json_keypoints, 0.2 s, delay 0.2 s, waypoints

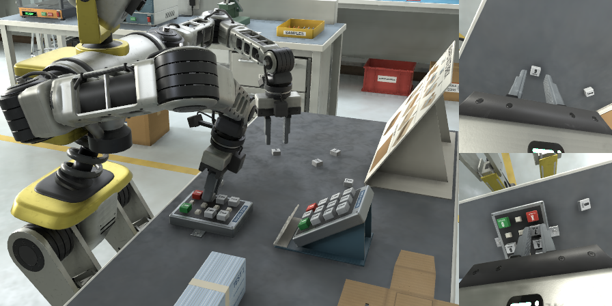R 250 37 43, -29 0 -96, 0 100 0, 20. L 294 363 44, 0 0 -100, 86 51 0, 36. Base. Camera 670 -878 588, -35 84 -41, 93 38 -1
{"right": {"points": [284.9, 36.5, 158.0, 250.0, 16.5, 43.1, 249.9, 56.5, 43.2]}, "left": {"points": [293.8, 363.1, 164.1, 318.0, 377.1, 44.2, 269.8, 348.9, 44.1]}, "base": [0.0, 0.0, 0.000]}

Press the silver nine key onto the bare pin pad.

{"right": {"points": [284.7, 36.7, 158.0, 250.0, 26.5, 43.2, 250.0, 46.6, 43.1]}, "left": {"points": [294.0, 362.8, 145.7, 317.9, 377.2, 25.7, 269.8, 349.0, 25.7]}, "base": [-0.7, 0.0, 0.000]}
